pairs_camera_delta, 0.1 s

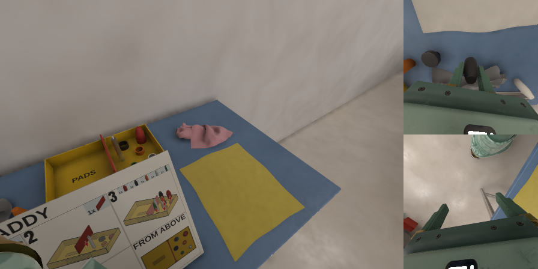R 379 241 225, 0 75 66, -90 -29 33, 110. L -660 276 428, -3 76 65, -95 18 -25, 31. Base. Head 26 41. Camera 561, 0 -75 -66

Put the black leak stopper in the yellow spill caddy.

R: position x=+0 y=+0 z=+0 | L: position x=+1 y=-30 z=-25 rotation rx=+0.0 ry=+0.1 rz=-0.2 grip=-7 | base forward=+0 left=+0 turn_left=+0.0 | head pan=-0.1 tilt=+0.0
